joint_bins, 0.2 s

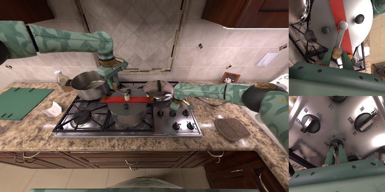R joints 83 29 -113 73 110 -72 7, 513 -201 35, 0 1 -100, -86 51 0, 13. L joints 115 24 -121 78 141 -89 130, 534 167 262, 0 0 -100, -86 51 0, 31. Torso joints 466. Base. Head 0 45. Camera 111 1 596, 71 0 -71, 0 -100 0

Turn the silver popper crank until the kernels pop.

128 128 128 128 128 128 128 0 128 128 128 128 128 128 128 72 128 128 128 128 128 128
